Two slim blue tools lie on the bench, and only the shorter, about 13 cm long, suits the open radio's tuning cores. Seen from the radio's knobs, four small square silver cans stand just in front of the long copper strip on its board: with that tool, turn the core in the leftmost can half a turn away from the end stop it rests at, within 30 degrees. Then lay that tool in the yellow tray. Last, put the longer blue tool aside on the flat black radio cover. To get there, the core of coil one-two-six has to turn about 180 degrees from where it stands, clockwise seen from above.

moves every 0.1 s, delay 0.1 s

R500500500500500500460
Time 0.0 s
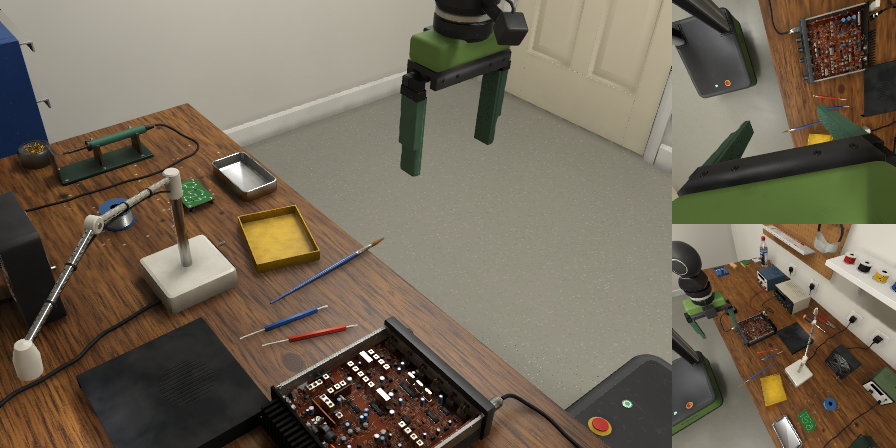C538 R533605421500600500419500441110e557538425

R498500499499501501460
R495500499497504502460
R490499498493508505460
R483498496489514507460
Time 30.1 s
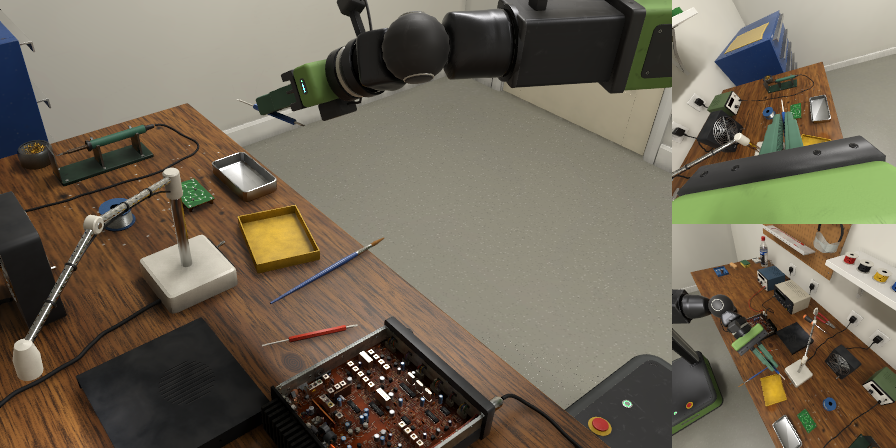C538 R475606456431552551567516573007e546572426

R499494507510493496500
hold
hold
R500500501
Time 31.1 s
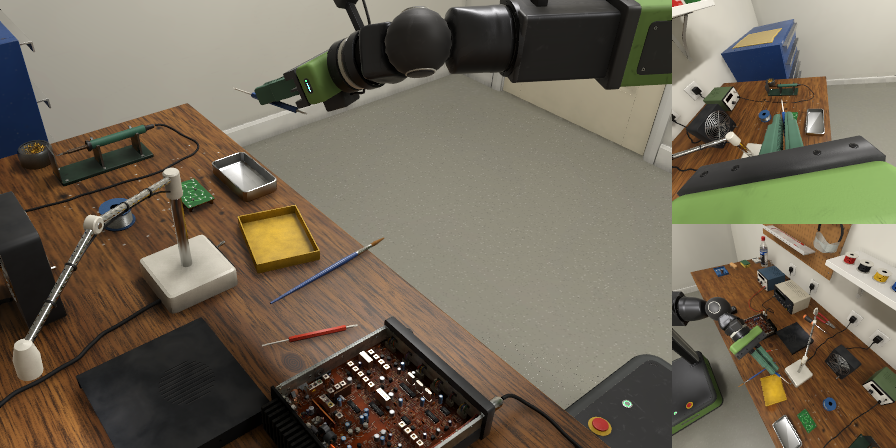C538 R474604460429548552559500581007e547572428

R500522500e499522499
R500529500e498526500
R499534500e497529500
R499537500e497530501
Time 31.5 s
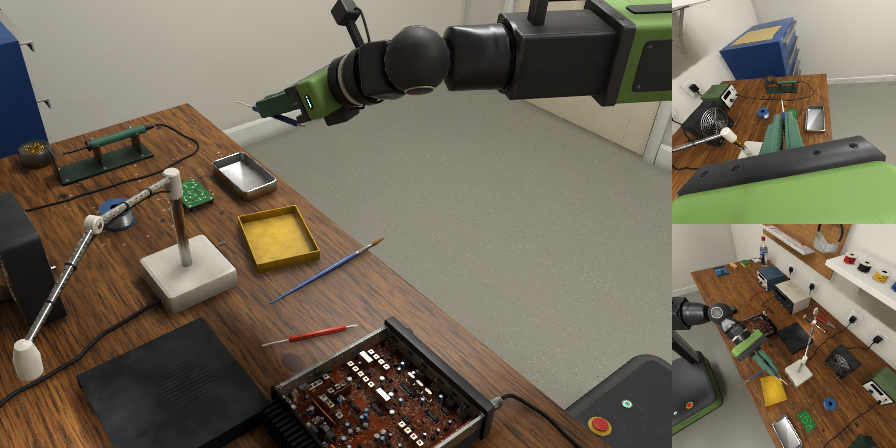C538 R474610460429548552559500581007e547578428

R500536500e497531500
R500536500e498531500
R500534500e499531500
R500534501e499531500
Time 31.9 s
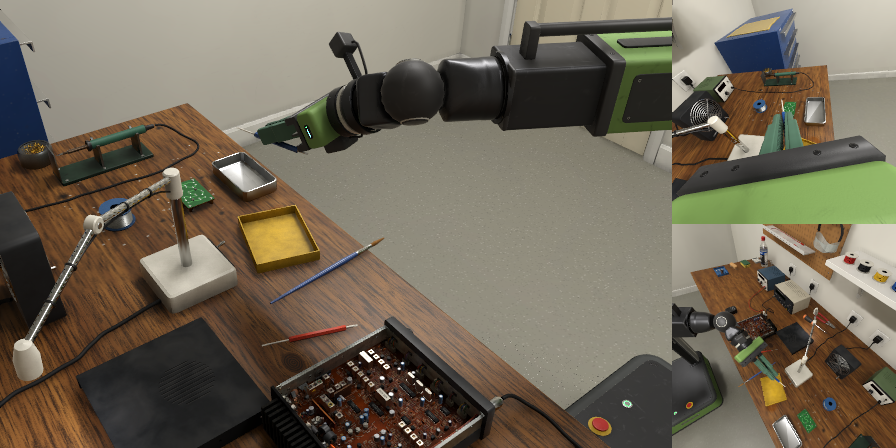C538 R474619460430549551559500581007e546588429

R500533501e499531500
R500533500e499531500
R500534500e499531500
R500534500e499531499
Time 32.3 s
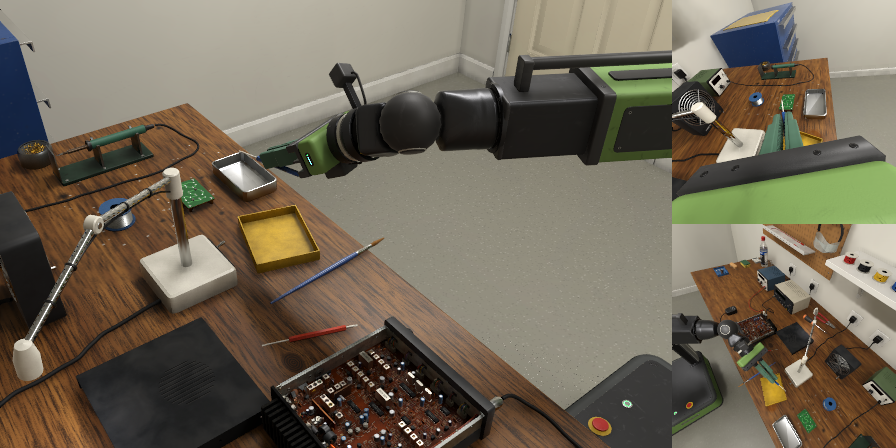C538 R474631460430549551559500581007e546598429

R500534500e499531499
R500533500e499531499
R500533500e499531499
R500534500e499531500
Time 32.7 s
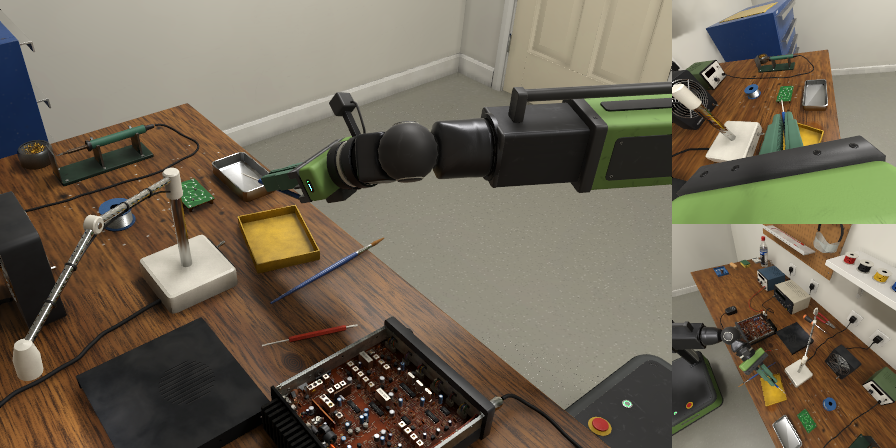C538 R474641460430549551559500581007e546608429

R500533500e499531500
R500533500e499531500
R500533500e499531500
R500533500e499531500
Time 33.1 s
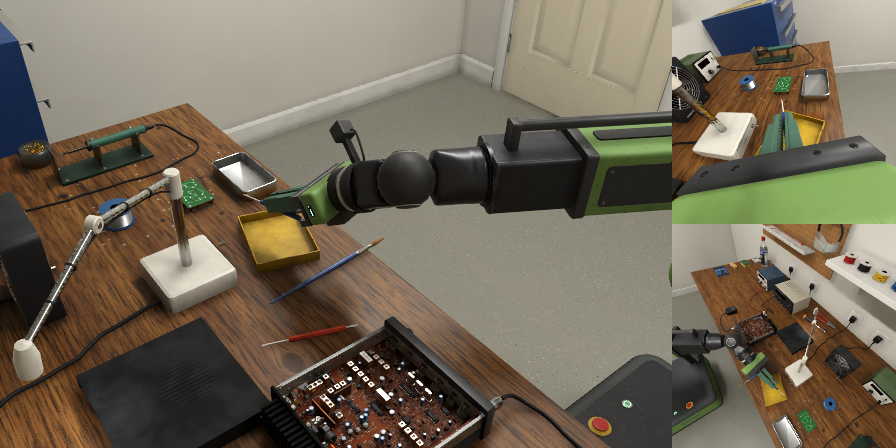C538 R474649460430549551559500581007e546618429

R500531500e500531499
R500527500e501530498
R500521500e501524499
R500513500e500516499
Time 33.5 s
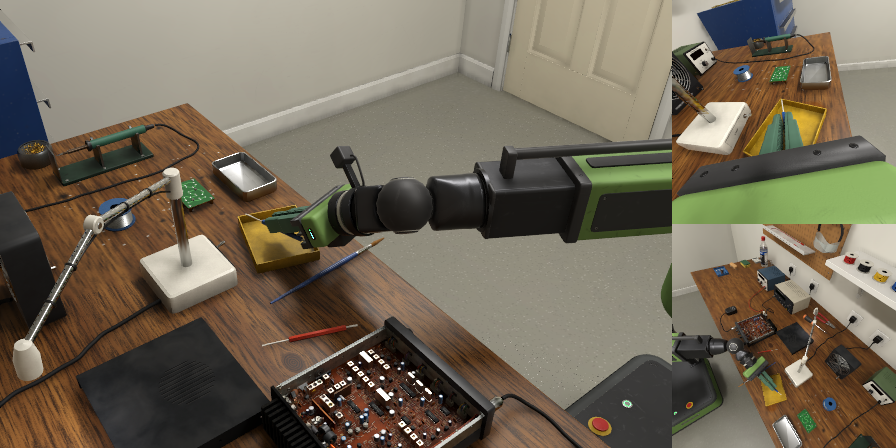C538 R474659460429549551559500581007e546628428

hold
hold
hold
hold
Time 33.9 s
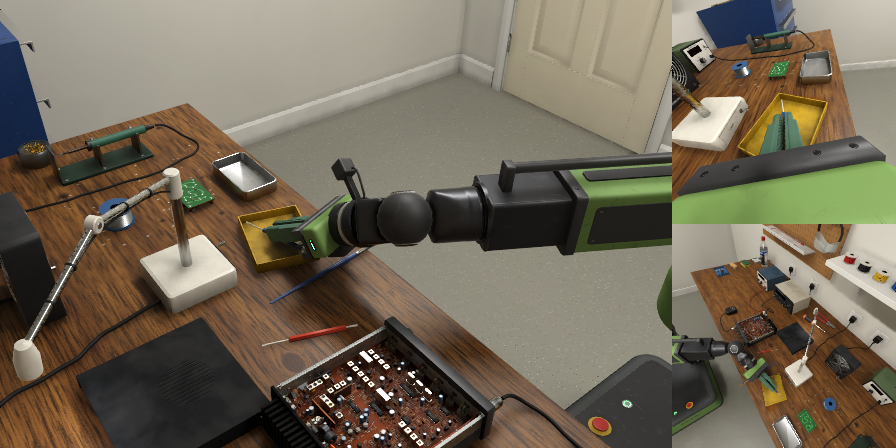C538 R474663460429548552559500581007e547631428

hold
R500501501
R500502501
R500504501
R500505500
R500505500e499506499
R500505500e499506499
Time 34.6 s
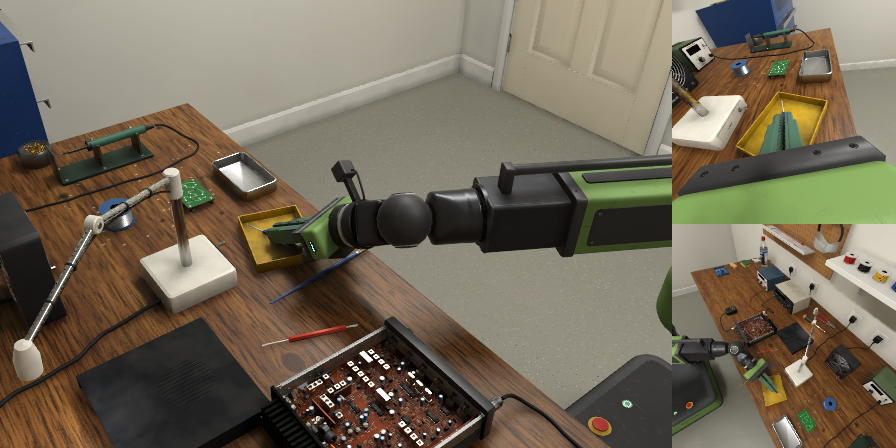C538 R474665460429548552559500581007e547632428

R500506500e499506499
R500500500e500498500
hold
hold
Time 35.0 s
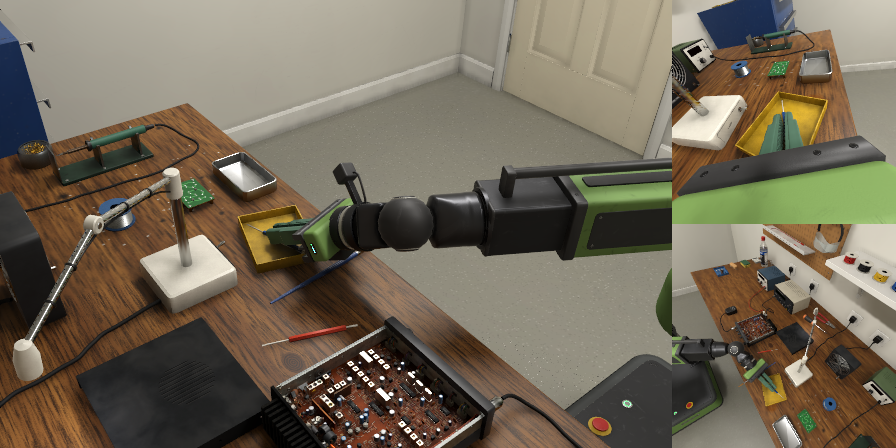C538 R474665460428547552559500581007e547634428

hold
hold
R500500500500500500516
hold
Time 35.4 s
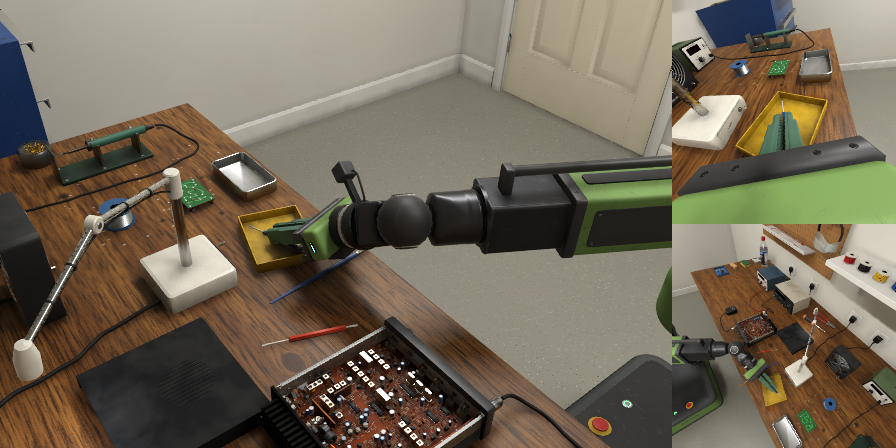C538 R474665460429548552559500581008e547633428

hold
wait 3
R500498500
R500493500e500492500
R500484500e500484500
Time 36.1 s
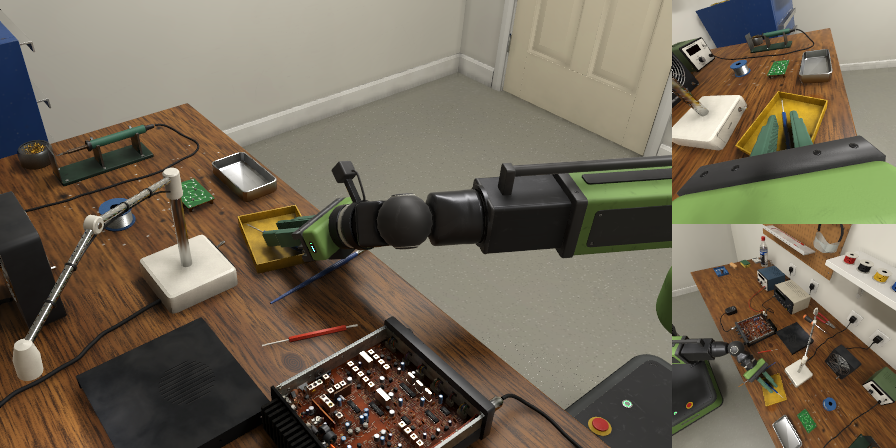C538 R474665460429548552559500581023e547633428

R500474500e500476500
R500466501e501471499
R500463500e501470499
R500464500e501469499
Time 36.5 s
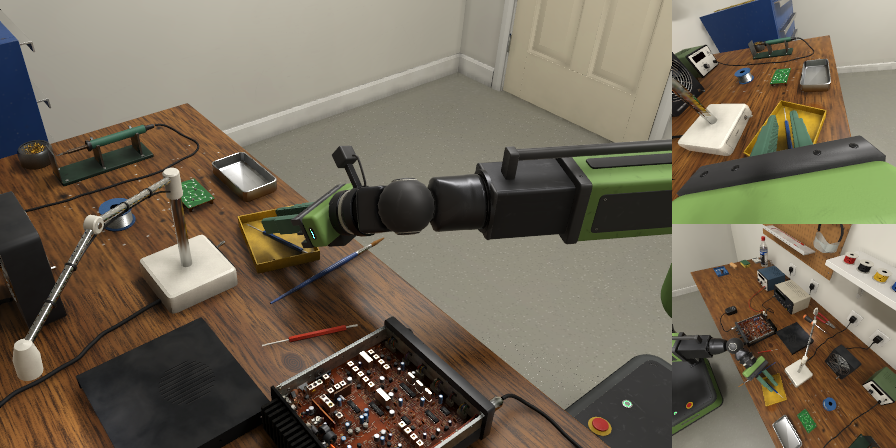C538 R474657460429547552559500581023e547627428

R500466500e500469500
R500466500e500469500
R500468500e500469500
R500472500e498469501
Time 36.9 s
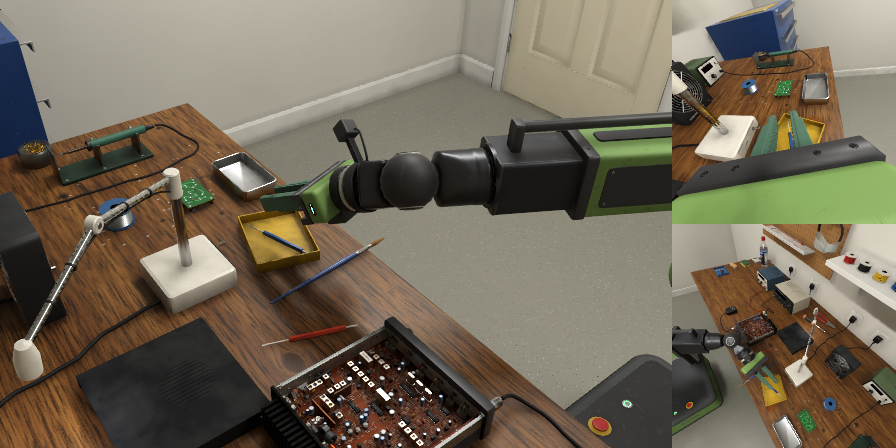C538 R474646460428546552559500581023e547617428

R500481500e498477501
hold
hold
hold
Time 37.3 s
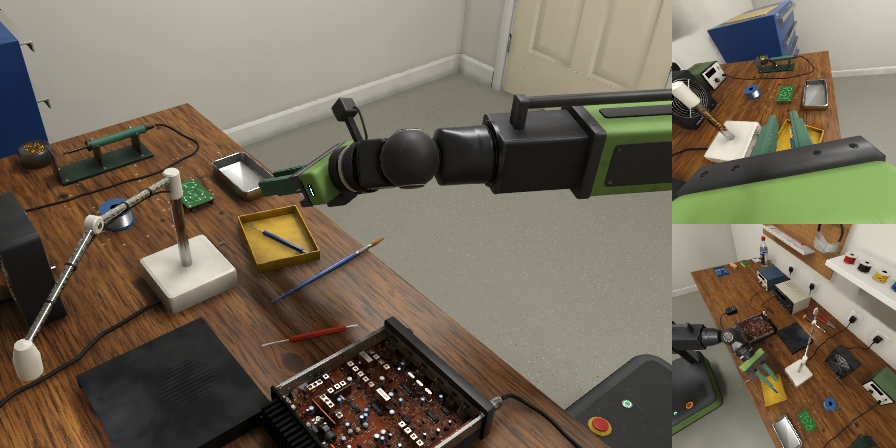C538 R474640460429548552559500581023e547609428

hold
R501500500497501502503
R502500499493503504500
R506500496487505509500
R509501494479507513500
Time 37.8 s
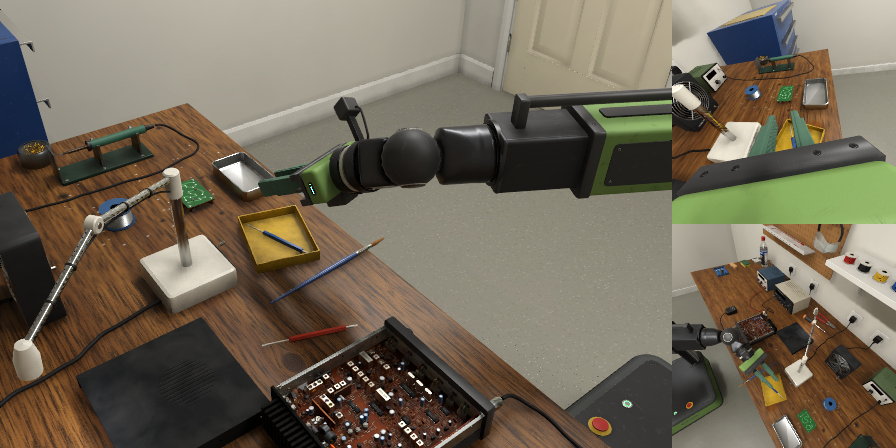C538 R475641460428548551560505580026e547608429

R513503491470510517500
R515505489461511520500
R516507488454511520500
R516507487450511519500
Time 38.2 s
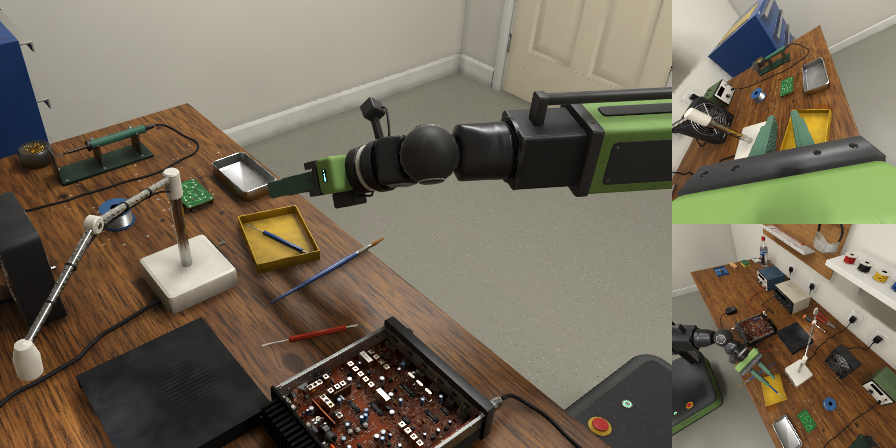C538 R479642457424549543563541566026e553608430

R515509486448510516500
R513509486446509512500
R512510486445507508500
R511510487444507503500
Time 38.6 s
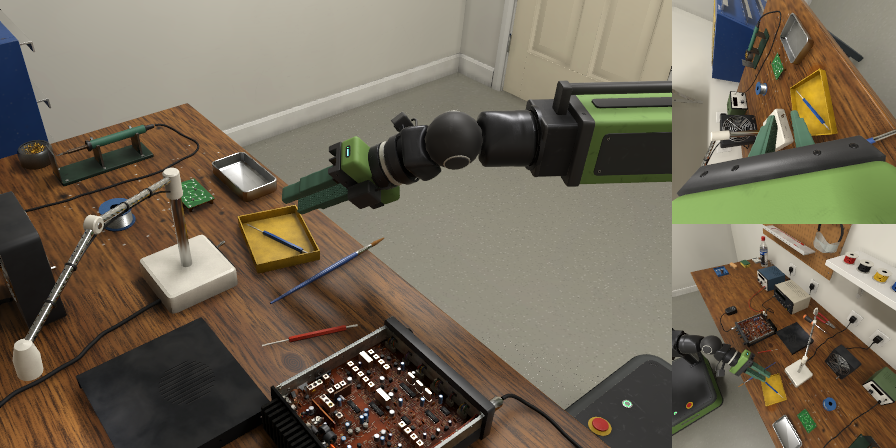C538 R483644453419553525558575530026e562608438

R512511487444507498500
R513511486444507493500
R516512485445507488500
R518512484447508483500
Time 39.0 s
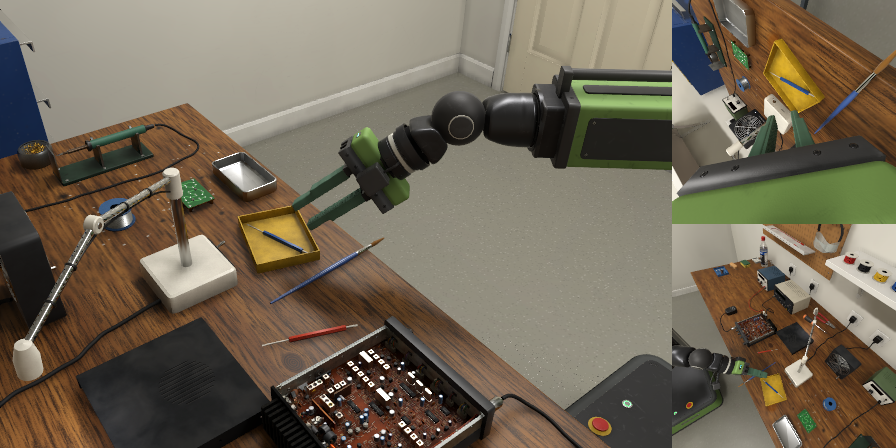C538 R487648449420559493558576471026e566608450

R520513485451508477500
R521514485455509473500
R520515487463509472500
R518514489471508473500
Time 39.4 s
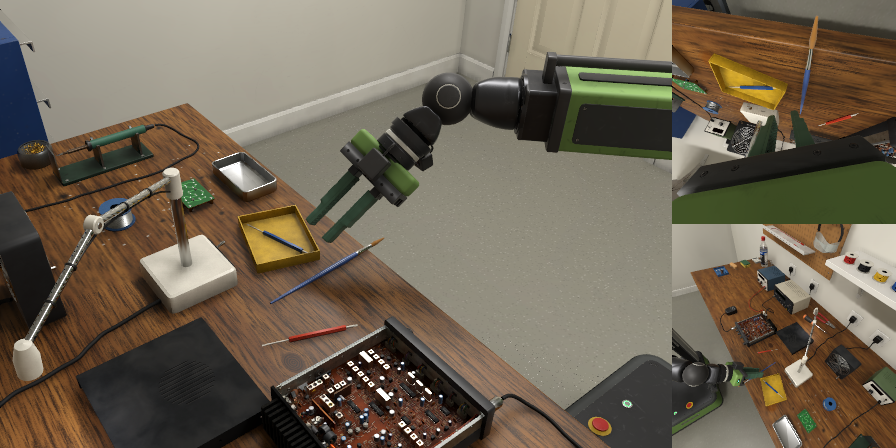C538 R493652445430565470566541437026e564608461

R514512492480507478500
R510509494487505484500
R506506497
R503503499497501495500
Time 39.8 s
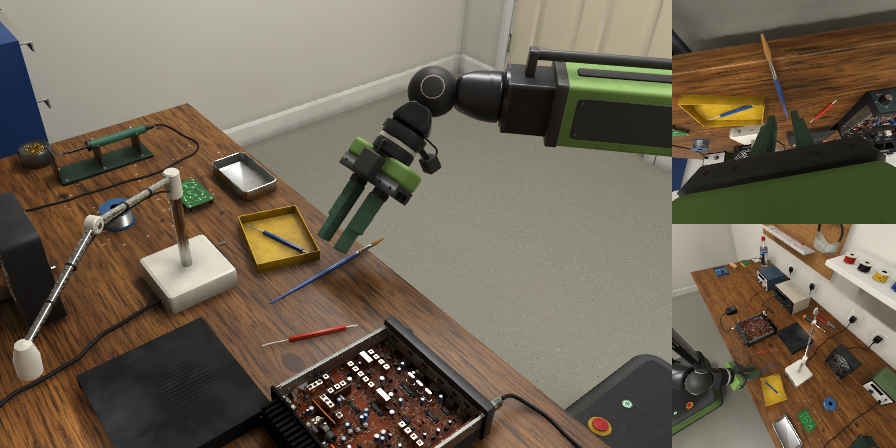C538 R498656441445571456565503424026e559608466

R501502500
hold
hold
hold
hold
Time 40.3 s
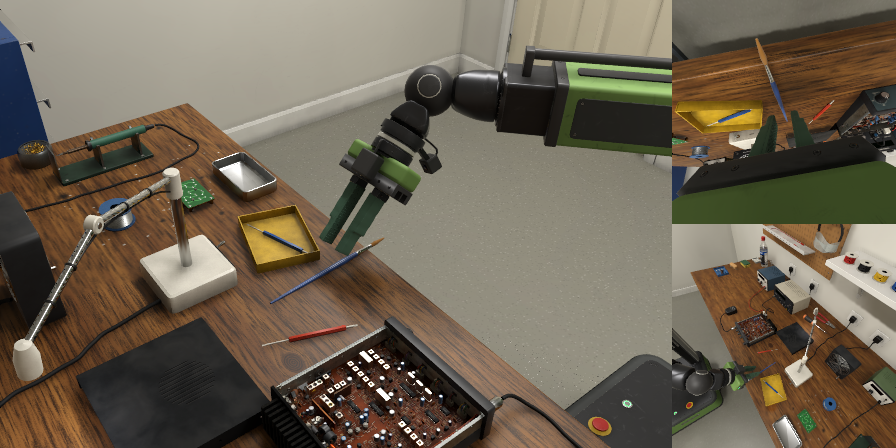C538 R498657441447572455565500424026e558608467

R499501500
R499503500501500499500
R499506501502500498500
R499508501503500496500
R498512500505500494500
R498514500506500492500
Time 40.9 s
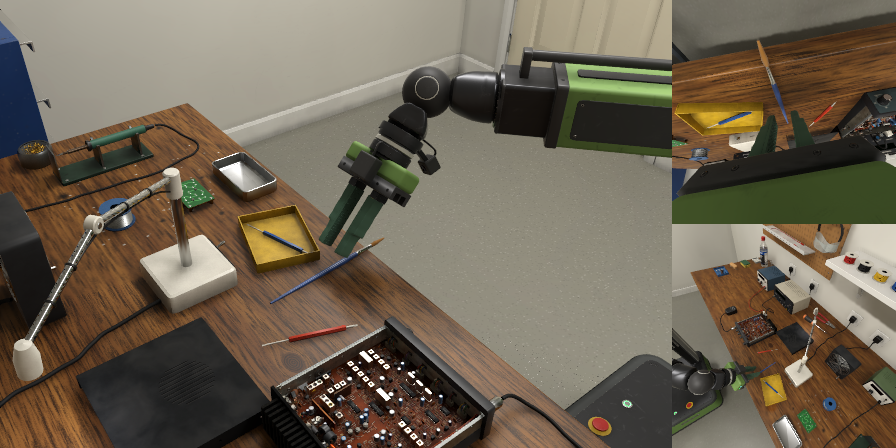C538 R498658442449574456565500424026e557608466

R498516500507499491500
R499516500508500491500
R499515500508500491500
R499513500507500492500
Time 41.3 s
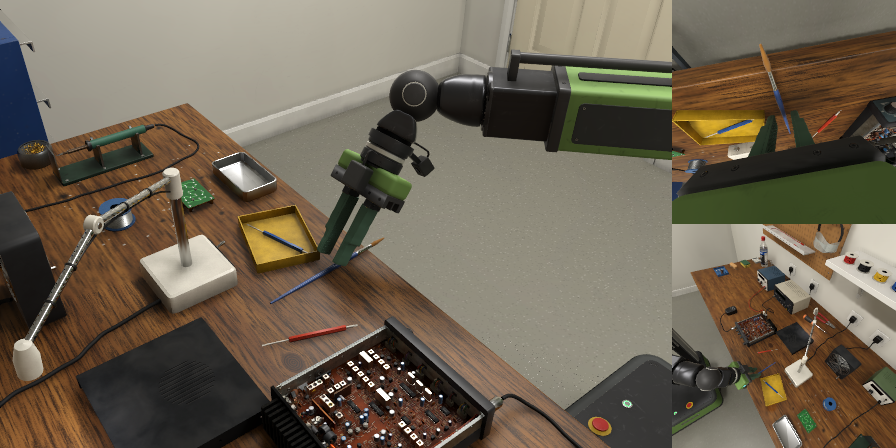C538 R497663441456581461565499424026e551608463

R499509500505500494500
R500506500504500496500
R500503500
R500502500
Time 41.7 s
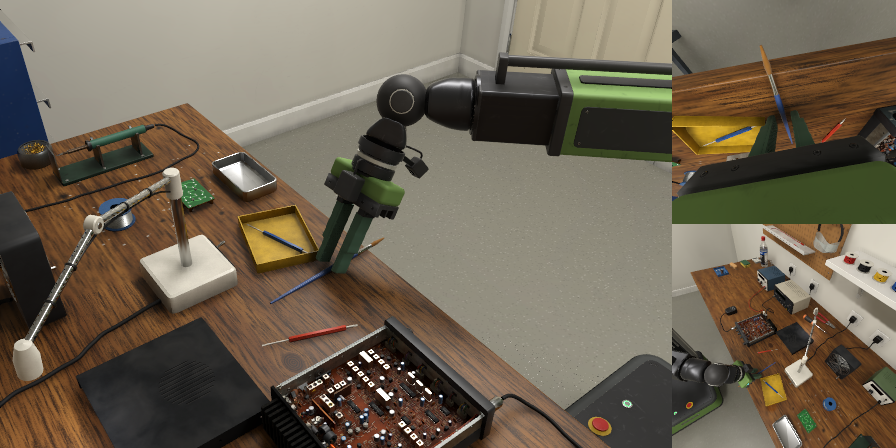C538 R497666441461586466565499424026e547608460

hold
hold
hold
R500500500500500500475
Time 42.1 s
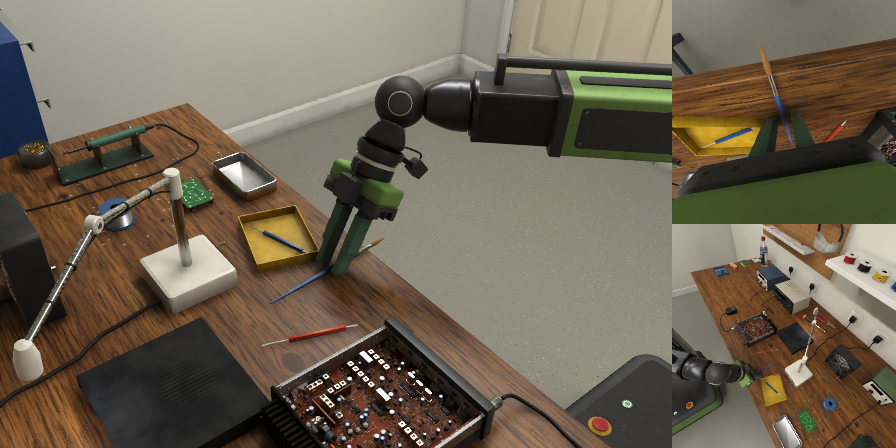C538 R497666441462587468565500424026e547608460

hold
hold
hold
hold
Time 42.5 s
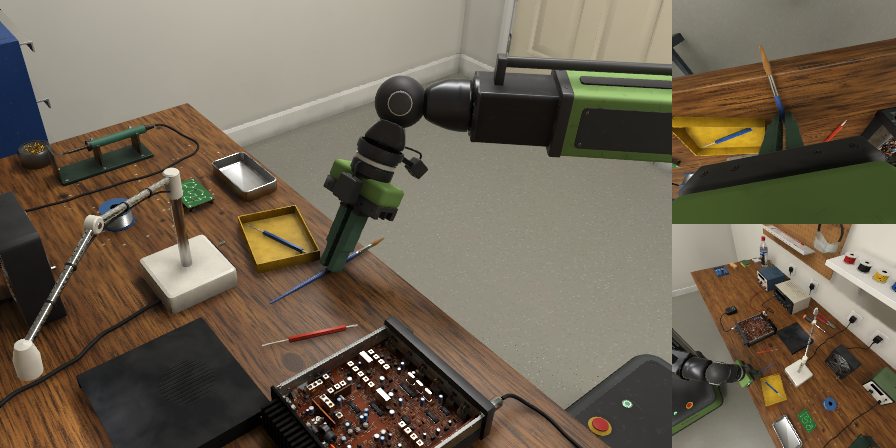C538 R497666441462587468565500424007e547608460

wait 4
R500499500
R500495500e501496501
R500487500e501487501
R500477500e501479501
R500468500e503473502
R500463500e504470503
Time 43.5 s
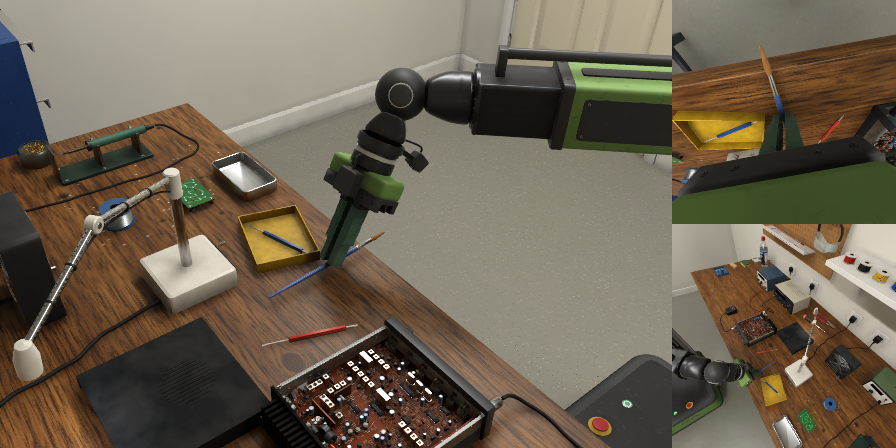C538 R497662441462587468565500424007e547605460

R500462500500500500500e504469503
R500466500e501469501
R500473501e498472498
hold
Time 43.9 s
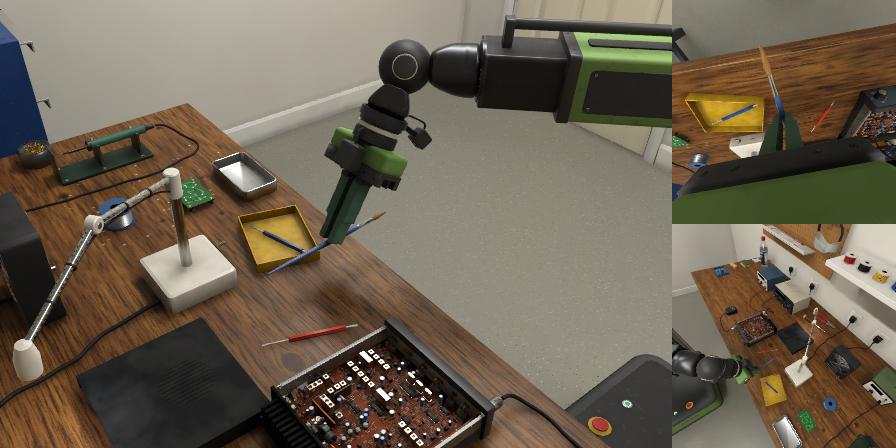C538 R497652441461586467565500424007e548595460

hold
hold
hold
R497501496500501499500
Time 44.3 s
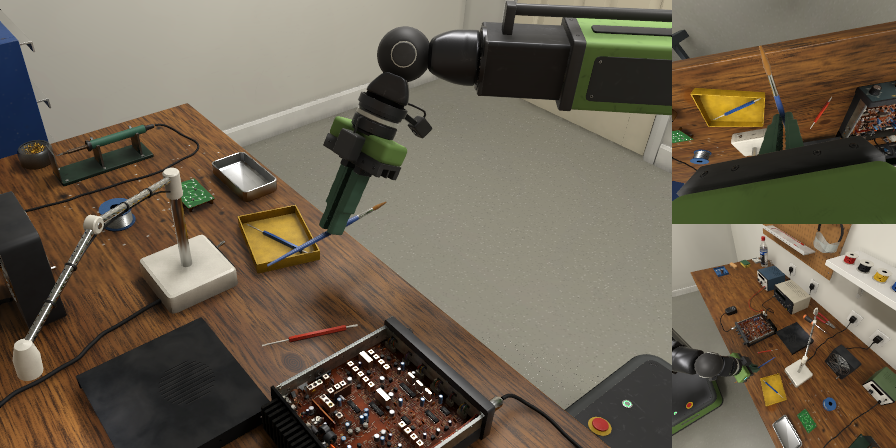C538 R497649441462587468565500424007e547591460

R494502492500503499500
R488503484501505497500
R482505476502508496500
R475506466502512494500
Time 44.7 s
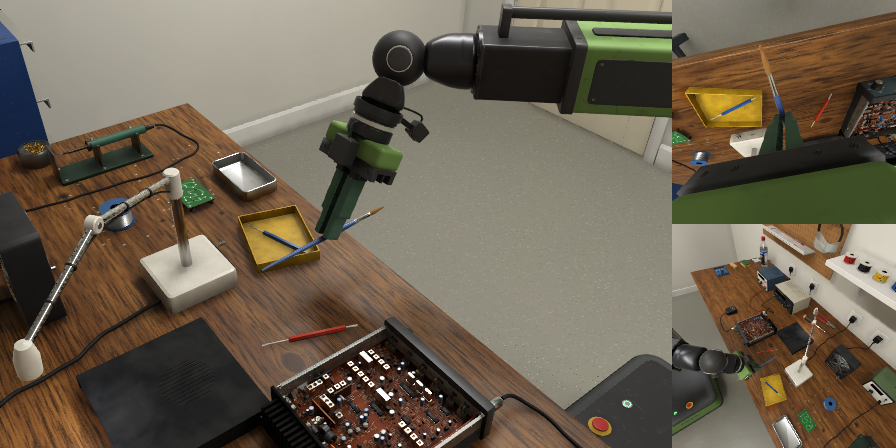C538 R496649439463587469563499422007e545591458

R469507458503515494500
R464507453503518495500
R462506450503520496500
R461504448503521497500
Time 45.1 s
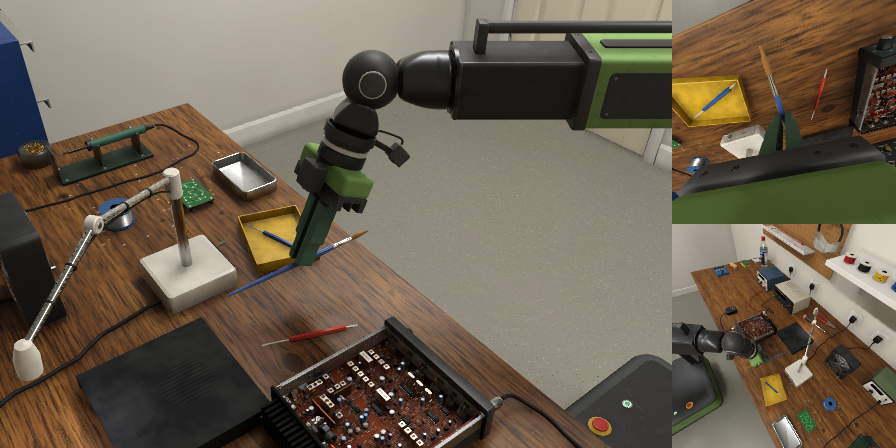C538 R485652426464591478549498413007e535591443

R460502447503521498500
R460500447503522500500
R460499447502522502500
R459497447501522504500
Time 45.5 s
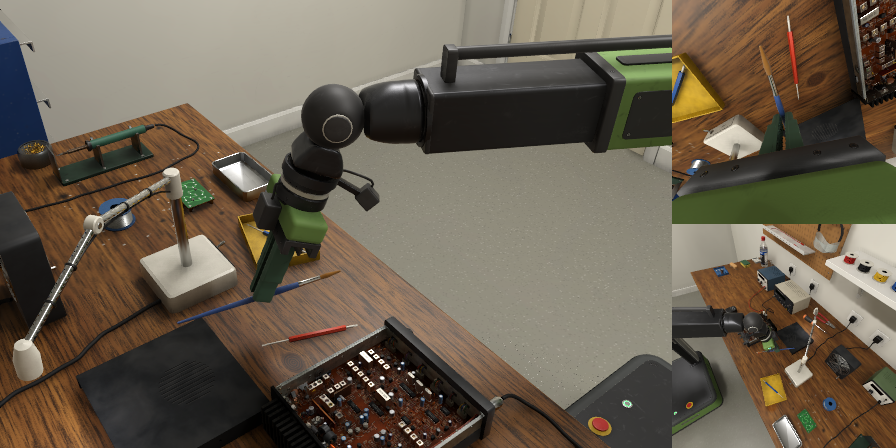C538 R472653409463592490527500404007e523591423

R459495447501522505500
R459494448500522506500
R461493449499522507500
R466492455499520507500
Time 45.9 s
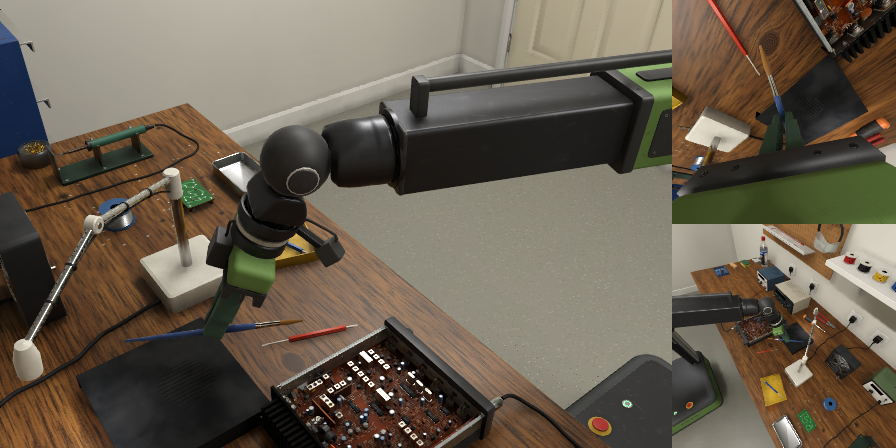C538 R459651393457590501503502400007e513591402

R471492462499516507500
R478494472499512506500
R485495481499508504500
R492497490
